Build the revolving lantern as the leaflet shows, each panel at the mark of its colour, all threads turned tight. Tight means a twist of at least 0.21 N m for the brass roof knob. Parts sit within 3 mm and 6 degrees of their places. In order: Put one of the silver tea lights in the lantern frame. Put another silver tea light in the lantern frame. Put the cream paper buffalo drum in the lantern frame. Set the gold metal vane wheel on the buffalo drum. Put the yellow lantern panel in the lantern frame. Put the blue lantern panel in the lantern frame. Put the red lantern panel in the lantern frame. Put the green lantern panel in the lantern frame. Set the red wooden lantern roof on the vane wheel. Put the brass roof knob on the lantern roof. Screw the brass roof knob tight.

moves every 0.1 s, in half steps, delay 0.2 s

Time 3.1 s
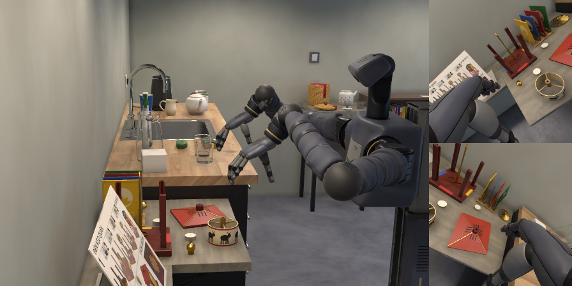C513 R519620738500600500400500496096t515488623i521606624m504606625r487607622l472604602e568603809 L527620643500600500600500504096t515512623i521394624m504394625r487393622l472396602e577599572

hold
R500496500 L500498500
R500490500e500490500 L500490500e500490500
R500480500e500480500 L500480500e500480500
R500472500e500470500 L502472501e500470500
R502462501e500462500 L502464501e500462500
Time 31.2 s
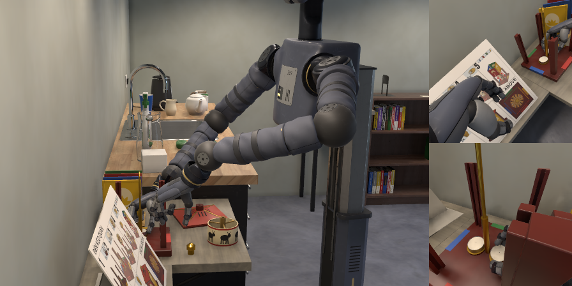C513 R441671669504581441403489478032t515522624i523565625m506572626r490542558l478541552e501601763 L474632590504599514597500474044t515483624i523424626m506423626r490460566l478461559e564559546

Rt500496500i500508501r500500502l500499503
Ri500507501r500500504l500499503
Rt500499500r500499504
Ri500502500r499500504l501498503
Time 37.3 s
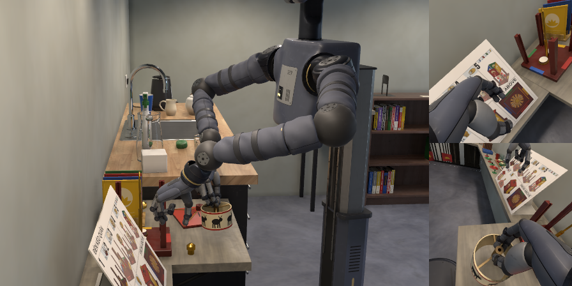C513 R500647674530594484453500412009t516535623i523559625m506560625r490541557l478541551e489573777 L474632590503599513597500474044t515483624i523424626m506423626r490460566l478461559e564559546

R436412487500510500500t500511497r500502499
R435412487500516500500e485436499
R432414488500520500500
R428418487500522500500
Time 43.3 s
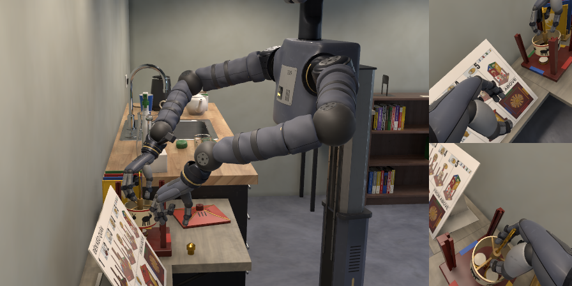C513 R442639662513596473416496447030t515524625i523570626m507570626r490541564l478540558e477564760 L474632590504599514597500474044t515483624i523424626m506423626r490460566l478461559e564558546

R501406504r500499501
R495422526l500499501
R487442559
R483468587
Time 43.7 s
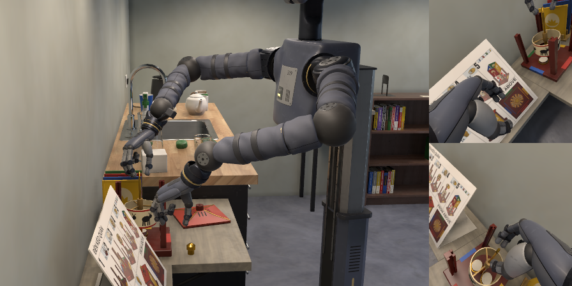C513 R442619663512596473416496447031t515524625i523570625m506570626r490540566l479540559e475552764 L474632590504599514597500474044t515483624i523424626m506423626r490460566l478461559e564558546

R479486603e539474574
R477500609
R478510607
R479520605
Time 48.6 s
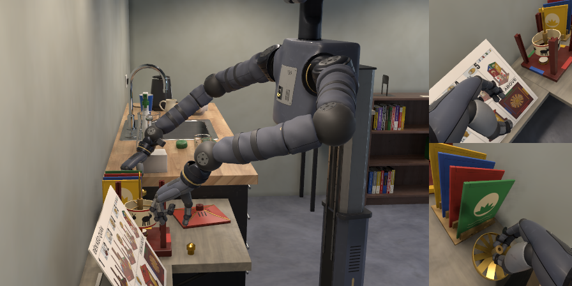C513 R423661752506598484416496446008t515537624i524560625m506559625r490541557l479540552e501568793 L474632590504599514597500474044t515483624i523424626m506423626r490460566l478461559e564558546

R505396463498480499500e505450517
R510404450498478499500t501515495m500493497e503458510
R512410438500478500500
R514420426500480500500
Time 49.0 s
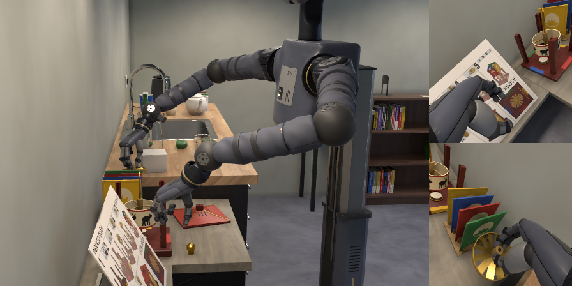C513 R424638747508598485424496435008t514536624i524560625m506559625r490543556l478542551e503556799 L474632590504599513597500474044t515483624i523424626m506423626r490460566l478461559e564559546

R516430416498480499500
R517440408498478499500
R518448404500478500500
R520458399500480500500
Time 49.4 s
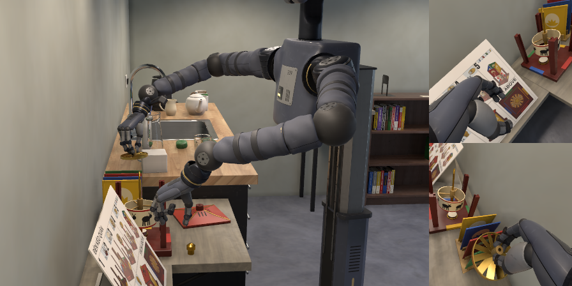C513 R427620732510598486435496424008t514536624i524560625m506559625r490543556l478542551e501550798 L474632590503599514597500474044t515483624i523424626m506423626r490460566l478461559e564558546

R521466397500480500500e459490461
R521474395498480499500e453488453
R522480393498480499500
R520488392500480500500
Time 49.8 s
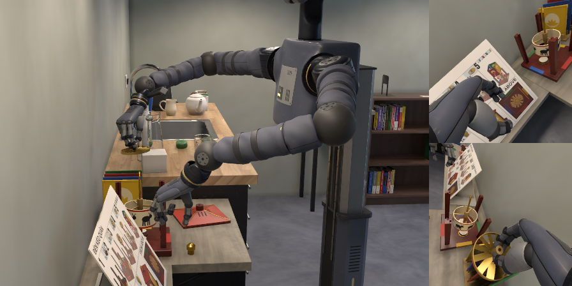C513 R431611711512599488447496415008t514536624i524560625m506559625r490543556l478542551e493549792 L474632590504599513597500474044t515483624i523424626m506423626r490460566l478461559e564558546

R521492391500480500500
R521500391500478500500t502514495
R522506393500480500500e459504425
R521512403499482502500e465504427
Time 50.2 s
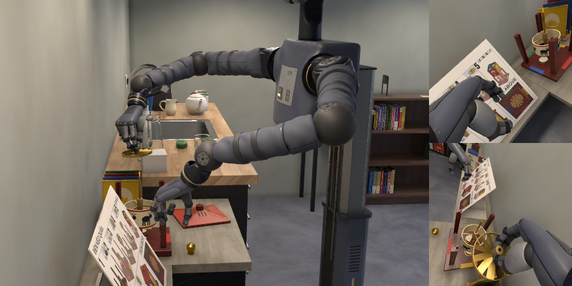C513 R436608688514598489461496408008t514536624i524560625m506559625r490543556l478542551e483548779 L474632590504599513597500474044t515483624i523424626m506423626r490460566l478461559e564558546

R518514417497484501500e473512435
R512518443498488499500e482514451
R506516466500492500500e490510469
R503510486
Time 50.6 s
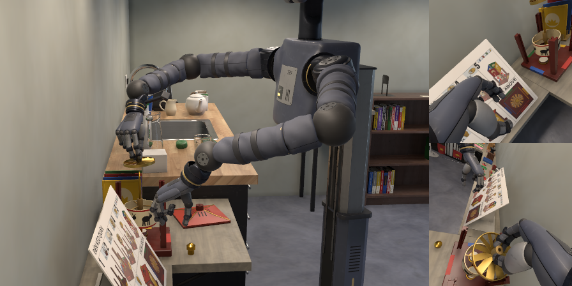C513 R440610667515598491474496403008t515536624i524560625m506559625r490543556l478542551e475550763 L474632590504599514597500474044t515483624i523424626m506423626r490460566l478461559e564558546

hold
hold
hold
hold
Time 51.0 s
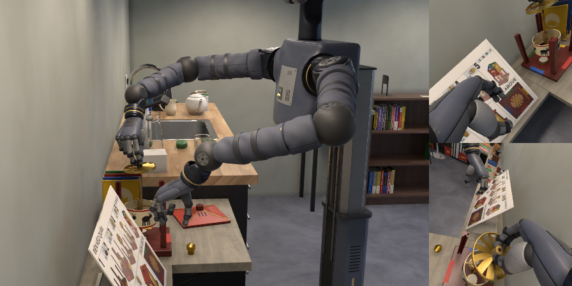C513 R441612662515598492478496403008t515536624i524560625m506559625r490543556l478542551e474552759 L474632590504599514597500474044t515483624i523424626m506423626r490460566l478461559e564558546

R502502501501500509500
R502504501501500515500
R502502501500500513500
R502500501501500509500
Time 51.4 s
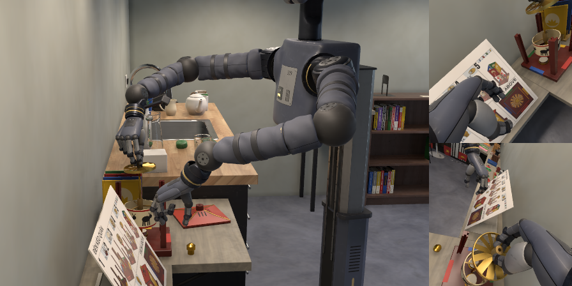C513 R441612662513599492478496403008t515536624i524560625m506559625r490543556l478542551e474551759 L474632590504599514597500474044t515483624i523424626m506423626r490460566l478461559e564558546

R502502501
R500504500
R500506500
R500506500
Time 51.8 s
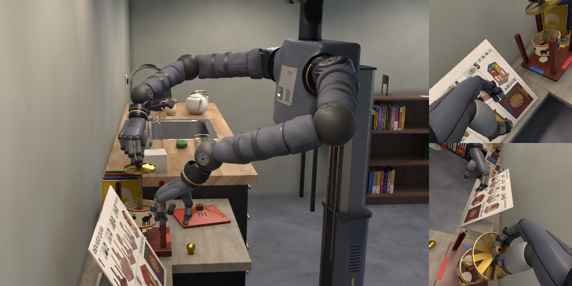C513 R441613663506600493478494403008t515536624i524560625m506559625r490543556l478542551e474550760 L474632590503599514597500474044t515483624i523424626m506423626r490460566l478461559e564558546

R500508500
R500510500
R500510500
R502508501
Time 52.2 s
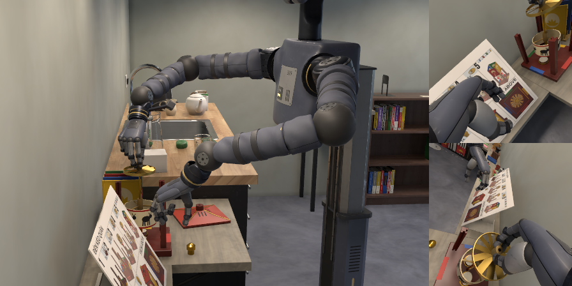C513 R441615663506600493478494403008t515536624i524560625m506559625r490543556l478542551e474551760 L474632590504599514597500474044t515483624i523424626m506423626r490460566l478461559e564558546

hold
hold
hold
R500510500
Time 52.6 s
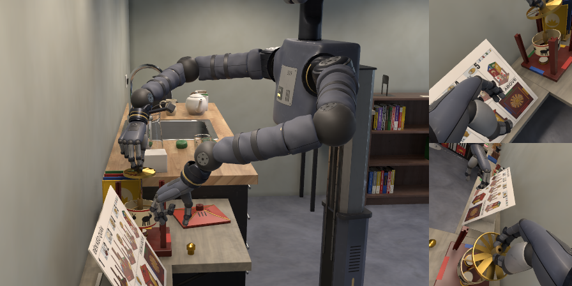C513 R441616663506600493478494403008t515536624i524560625m506559625r490543556l478542551e474552760 L474632590504599514597500474044t515483624i523424626m506423626r490460566l478461559e564558546

R500524500
R500548500
R498566499
R500568500e502530488
R499556502
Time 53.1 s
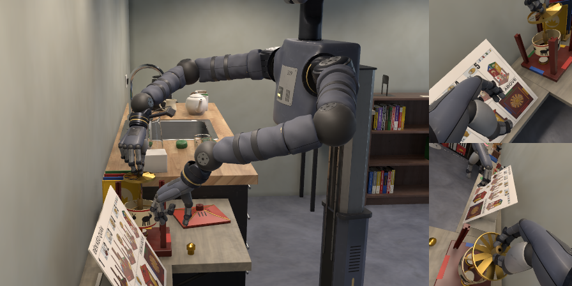C513 R441621663506600493478494403008t515536624i524560625m506559625r490543556l478542551e474555759 L474632590503599514597500474044t515483624i523424626m506423626r490460566l478461559e564558546

R499540502
R502528501t502511497i498494498m500494498
R500516500t501504499i499498499m500498499
R500510500t500499500i500501500m500501500
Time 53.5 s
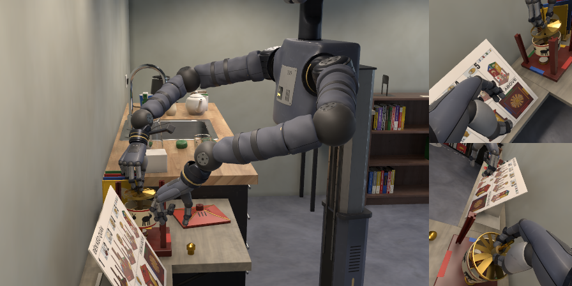C513 R441634663506600493478495403008t515536624i524560625m506559625r490543556l478542551e475561757 L474632590503599514597500474044t515483624i523424626m506423626r490460566l478461559e564558546

R500504500t500498500i500502500m500503500
Rt500497500i500503500m500504500
Rt500496500i500504500m500504500
Rt500493500i500507500m500507500r500498504l500498504
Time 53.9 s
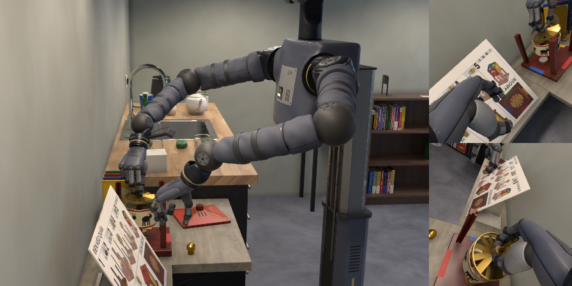C513 R441636663506600493478494403012t515534624i524562625m506561625r490543556l478542551e475563756 L474632590504599514597500474044t515483624i523424626m506423626r490460566l478461559e564558546

Rt500494500i500504500m500505500r500499504l500499503
Rr500498507l501498506
Rt500498500l501500503
R500486500r500500504l500500503
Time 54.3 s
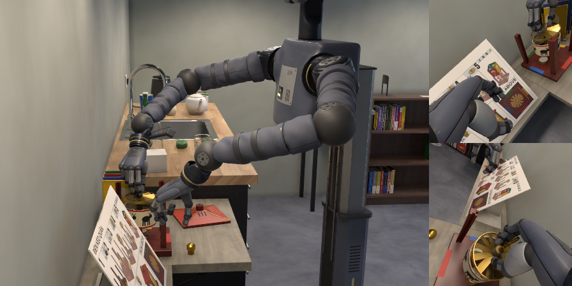C513 R441637663506600493478494403025t515528624i524568625m507568625r490541559l478540553e475563756 L474632590504599514597500474044t515483624i523424626m506423626r490460566l478461559e564558546

R500468500r500500502l500500502
R500444500r500500502
R500424500t500501500m500498500l501499502e495456513
R499414502500498500500t500504500i500496500m500495500r500500501e496450516
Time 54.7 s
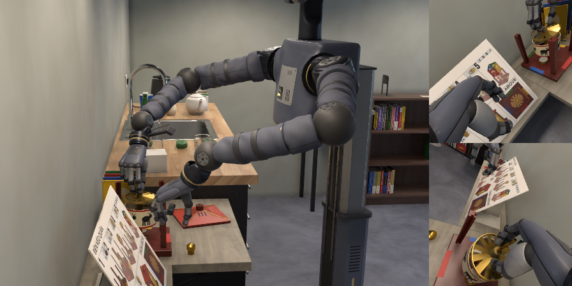C513 R441633663506600493478494403027t515526624i524568625m507568625r490541564l478540558e475561757 L474632590504599514597500474044t515483624i523424626m506423626r490460566l478461559e564558546

R497416509500494500500r500500501e500460517
R485432529501490503500t500504500i500496500m500496500e504472523
R473452552501486503500i499500500m500499500
R461482571501484503500t500499500i500500501m500499500
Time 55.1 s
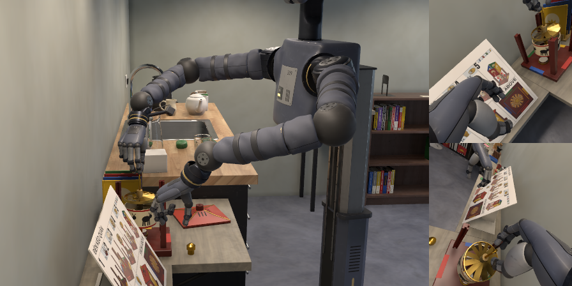C513 R441617663506600493480494402021t515529624i524565625m507564625r490540566l479539559e474552760 L474632590503599514597500474044t515483624i523424626m506423626r490460566l478461559e564558546

R453502581501484503500t500503499i500499500m500498499
R454522585501484503500t500499500i500499500m500499500
R455532582501484504500t500503499i500498499m500499499e511522517
R457546576501482504500t501507498i499496499m500497499r500500497l500500498e508520507
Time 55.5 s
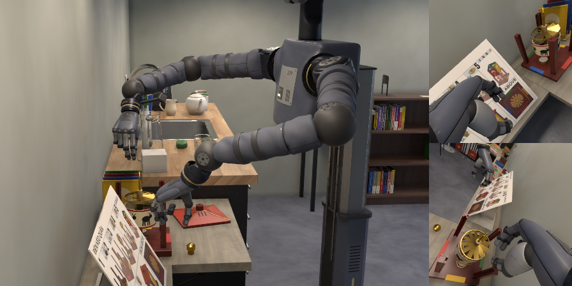C513 R433611677504600495491495401018t515530624i524564626m507562625r490540566l479539560e477552767 L474632590503599514597500474044t515483624i523424626m506423626r490460566l478461559e564558546

R462554569501482504500t501511497i499494498m499495498
R472562554503484503500r500500497l501500497
R481564536503488503500t499493502i501503501m500504501r500500499l501500500
R489552517501492503500t499491503r500500502l500500502
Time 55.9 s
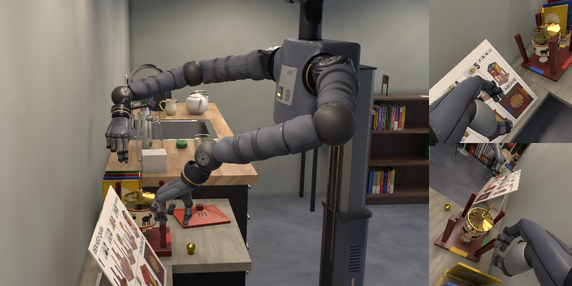C513 R424620694502600495504495400007t516537622i523560624m506559624r490540564l479539558e479558769 L474632590503599513597500474044t515483624i523424626m506423626r490460566l478461559e564558546

R496536505m501504502l500500502
R500520500m500501501r500500502
Rr500500501l500500501
hold
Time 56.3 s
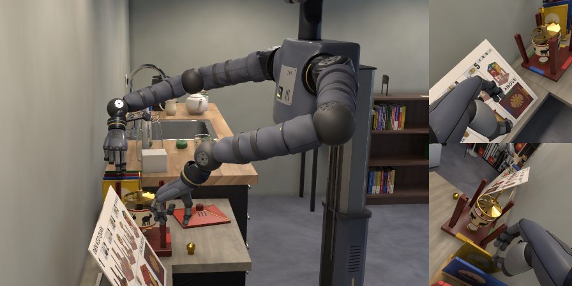C513 R421631699501600496510496401015t515532624i524562625m506562625r490540565l479539559e479564765 L474632590504599514597500474044t515483624i523424626m506423626r490460566l478461559e564558546

hold
R500512500
R500524500
R503526499
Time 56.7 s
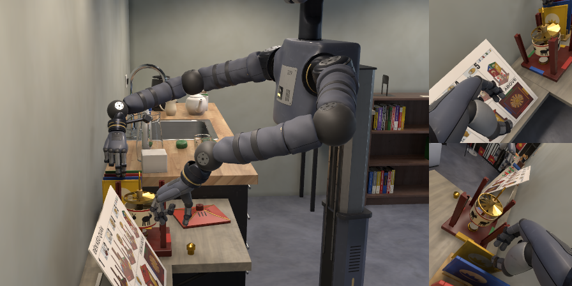C513 R421632699500600496510496401016t515531624i524562625m506562625r490540566l479539560e479564765 L474632590503599514597500474044t515483624i523424626m506423626r490460566l478461559e564558546

R500520500
R500520500
R500522500t500504500i500496500m500496500
R500518500t500505500m500495500
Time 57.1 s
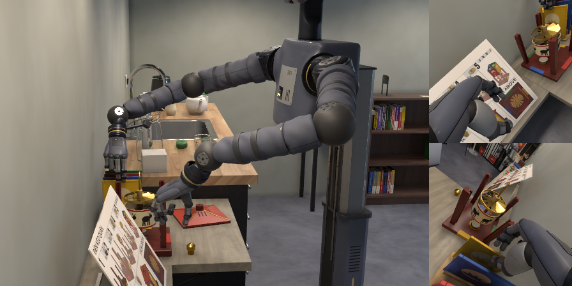C513 R421637699500600496510496401016t515531624i524562625m506562625r490540566l479539560e479567764 L474632590504599514597500474044t515483624i523424626m506423626r490460566l478461559e564558546

R500510500i500495500m500495500
Rt500504500i500495500m500495500
R502502501t500504500i500495500m500495500
Rt500504500i500495500m500495500
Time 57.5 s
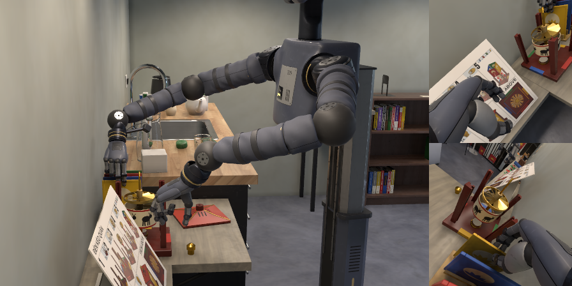C513 R421641699500600496510496401007t515536624i524558625m506557625r490540566l479539560e479569762 L474632590504599514597500474044t515483624i523424626m506423626r490460566l478461559e564558546

Rt500501500i500496500m500499500
Rt501507498i499497499m500497498r500500499l500500499
Rt502515494i498495497m500494496r500500497l501500497
Rt502520492i498493496m499492495
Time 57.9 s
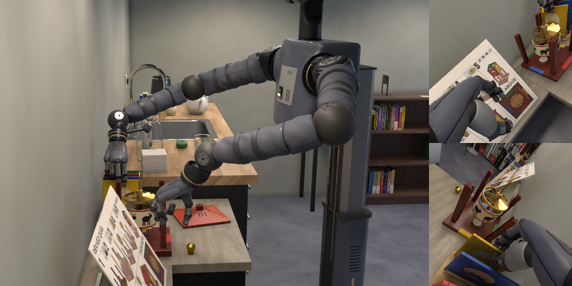C513 R421641699500600496510496401002t515537625i524554626m506554626r490540566l479539560e479569762 L474632590503599514597500474044t515483624i523424626m506423626r490460566l478461559e564558546

Rt502518493r500500497l501501497
R500496500i498491496m499490495r500500497l501500497
R500480500i498491497l500500498
R500460500m500491496r500500497l500500498e497474514
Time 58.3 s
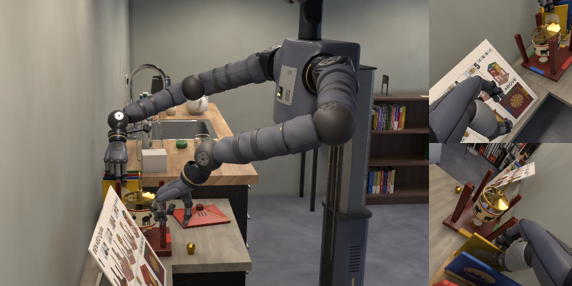C513 R421641699500600496510496401000t515539624i524554625m506554625r490540562l479539556e479569762 L474632590504599514597500474044t515483624i523424626m506423626r490460566l478461559e564558546

R501442498e499462521
R501428498t502518493r500501497l500501498
R507414492498500499500
R512402485
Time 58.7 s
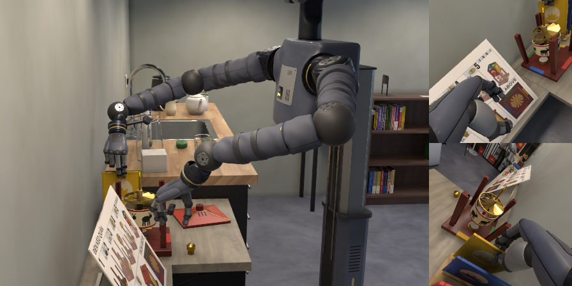C513 R421632699500600496510496401000t515539624i524554625m507554625r490540559l479539554e479564765 L474632590504599514597500474044t515483624i523424626m506423626r490460566l478461559e564558546

R522400476r499501499l500501499e498450518
R531402469500498500500
R538408461
R539412457498498499500r500501499l500501499
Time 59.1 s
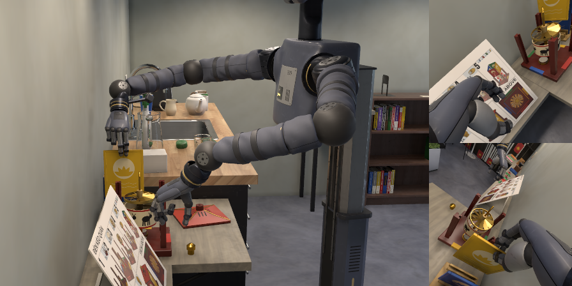C513 R425611695500600495510495401000t515539624i524554625m507554625r490541557l479541552e479555770 L474632590504599514597500474044t515483624i523424626m506423626r490460566l478461559e564558546

R542418456
R544430454499498497500e497466497
R540458459e496472494
R534486466
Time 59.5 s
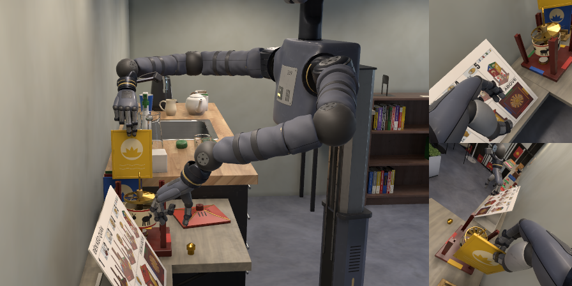C513 R433593685500600494511494401000t515539624i524554625m507554625r490542556l478542551e479547772 L474632590504599514597500474044t515483624i523424626m506423626r490460566l478461559e564558546

R521510478
R508520490
R503520499498498499500
R499508502
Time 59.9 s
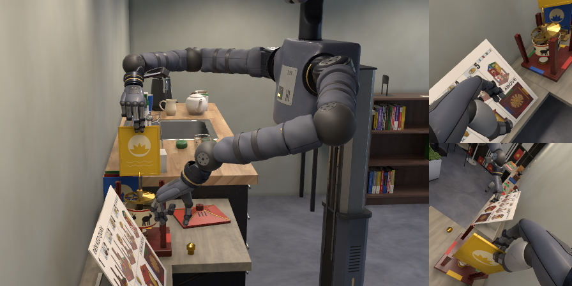C513 R440591679501600494512494401000t515539624i524554625m507554625r490542556l478542551e478544770 L474632590503599514597500474044t515483624i523424626m506423626r490460566l478461559e564558546

hold
hold
hold
R500502500500502500500
R499504502497504501500
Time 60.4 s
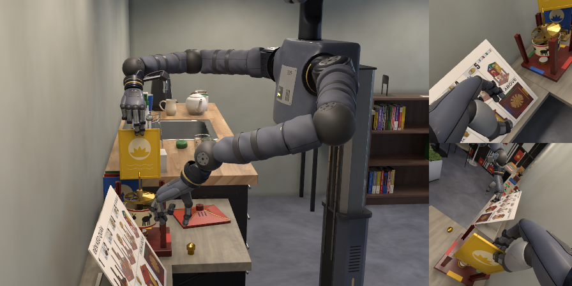C513 R440592679501600494513494401000t515539624i524554625m507554625r490542556l478542551e478545770 L474632590503599513597500474044t515483624i523424626m506423626r490460566l478461559e564558546

R499506502
R499506502
R500508500t503518493r500501499
R501512498
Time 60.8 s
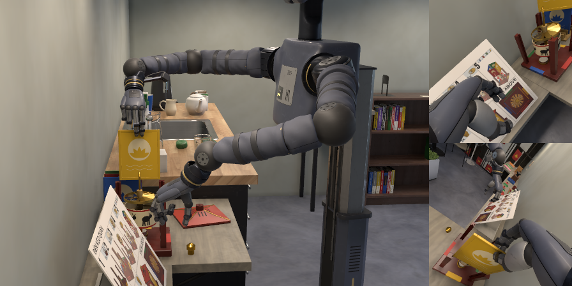C513 R439593679501600493511492401000t515539624i524554625m507554625r490542556l478542551e478546771 L474632590504599514597500474044t515483624i523424626m506423626r490460566l478461559e564558546

R501512498
R500508500
hold
hold
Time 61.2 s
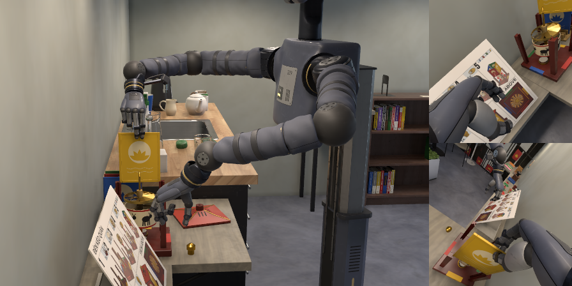C513 R439595679501600493511493401000t515539624i524554625m507554625r490543556l478542551e478547771 L474632590504599514597500474044t515483624i523424626m506423626r490460566l478461559e564558546

hold
R500510500
R500520500500498500500
R502530501
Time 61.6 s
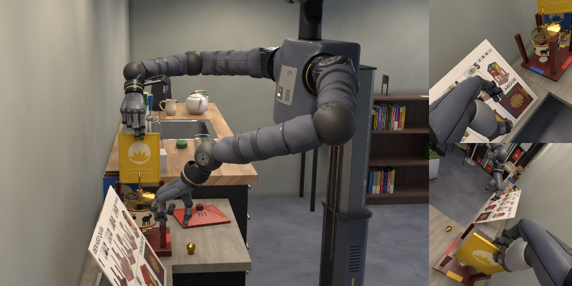C513 R439596679501600492511492401000t515539624i524554625m507554625r490543556l478542551e478547771 L474632590503599514597500474044t515483624i523424626m506423626r490460566l478461559e564558546

R500538500
R500556500
R500572500e500526494
R502578501
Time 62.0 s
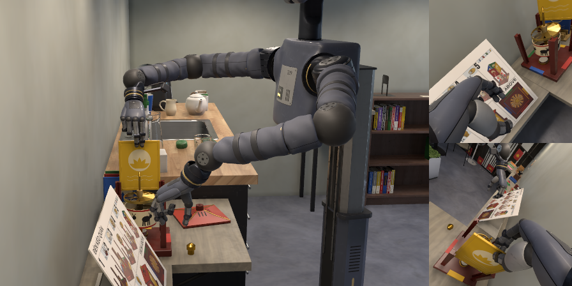C513 R439603679501600493512492401000t515539624i524554625m507554625r490543556l478542551e478550770 L474632590503599514597500474044t515483624i523424626m506423626r490460566l478461559e564558546

R500578500
R500580500
R500576500
R500566500
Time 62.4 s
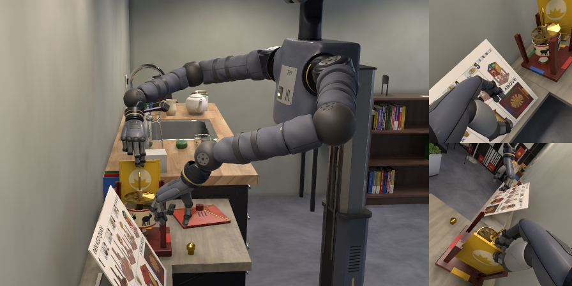C513 R439620679501600493512492401000t515539624i524554625m507554625r490543556l478542551e479557769 L474632590503599514597500474044t515483624i523424626m506423626r490460566l478461559e564558546

R502554501e502520490
R500538500
R499526502t502513495i498493497m499493496
R500516500t501505499i499498499m500498499
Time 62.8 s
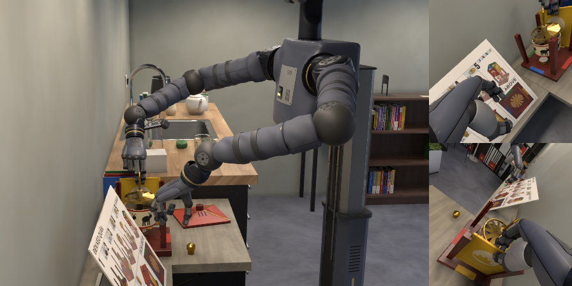C513 R439634679501600493512493401000t515539624i524554625m507554625r490543556l478542551e479564766 L474632590503599514597500474044t515483624i523424626m506423626r490460566l478461559e564558546

R500510500t500499500i500501500m500501500
Rt500498500i500502500m500502500
Rt500497500i500503500m500503500
Rt500496500i500504500m500504500
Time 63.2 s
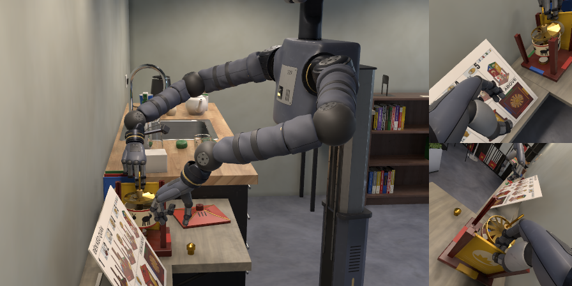C513 R439637679501600492512492401003t515537624i524555625m507555625r490543556l478542551e479566765 L474632590504599514597500474044t515483624i523424626m506423626r490460566l478461559e564558546

Rt500496500i500505500m500505500r500498504l500498504
Rt500498500i500503500l500499503
R502492501m499502500r500498507l501498506
R502474501l500500503
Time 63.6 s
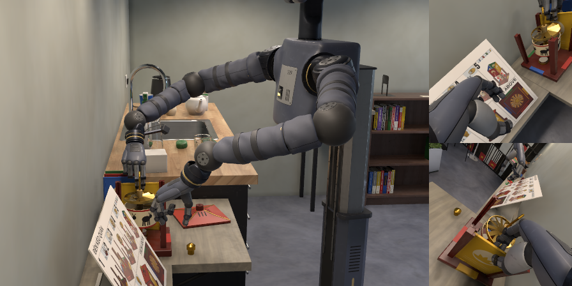C513 R439637679501600493512492401012t515533624i524560625m507560625r490542558l478541553e479566765 L474632590504599514597500474044t515483624i523424626m506423626r490460566l478461559e564558546

R495456507t500498500i500502500m500501500r500500504l500500503
R485442522502500501500m500501500r500500502l500500502
R472446543m500501500r500500502
R458462563502502501500r500500502
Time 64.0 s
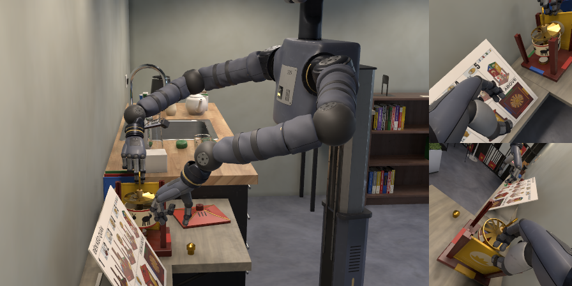C513 R439631680501600493512493401014t515532624i524561625m506562625r490541564l478540557e479564766 L474632590504599514597500474044t515483624i523424626m506423626r490460566l478461559e564558546

R450486580l501500501e507486522
R446504584
R448518579503500499500
R457532565l500499501
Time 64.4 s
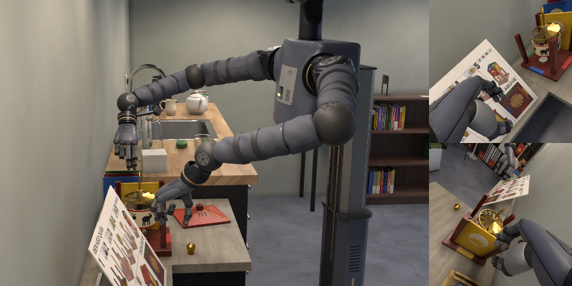C513 R429624695500600494511494401016t515531624i524562625m506562625r490541566l479540559e480560771 L474632590503599514597500474044t515483624i523424626m506423626r490460566l478461559e564558546

R468532548502502501500
R481528527
R491518514502500501500
R498510506
